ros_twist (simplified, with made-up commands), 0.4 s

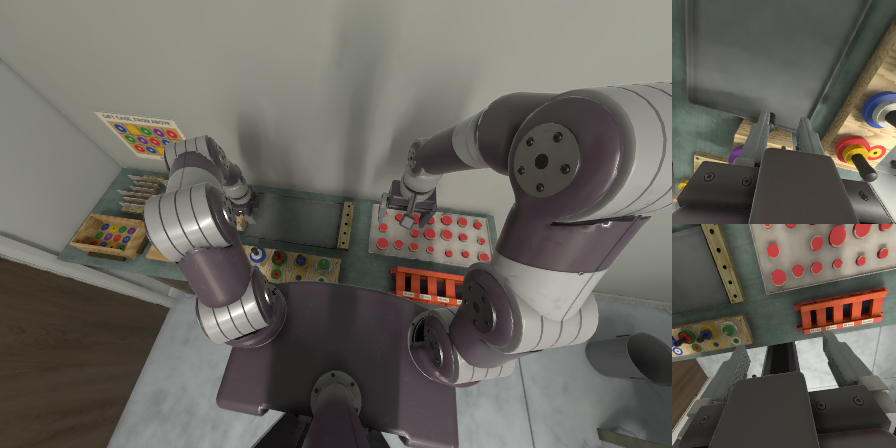R 345 -105 319, 0 0 -100, 0 -100 0, 94. L 417 388 80, -1 -2 -100, -99 -14 1, 36. Base. Camera 7 12 874, 47 7 -88, 16 -99 0

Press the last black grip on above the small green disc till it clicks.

right_twist: {linear: {x: 0.000, y: 0.001, z: 0.000}, angular: {x: 0.00, y: 0.00, z: 0.00}}
right_gripper: {position: 0.094}
left_twist: {linear: {x: 0.029, y: 0.063, z: -0.031}, angular: {x: 0.00, y: 0.00, z: -0.18}}
left_gripper: {position: 0.036}
cmd_vel: {linear: {x: 0.000, y: 0.000}, angular: {z: 0.000}}
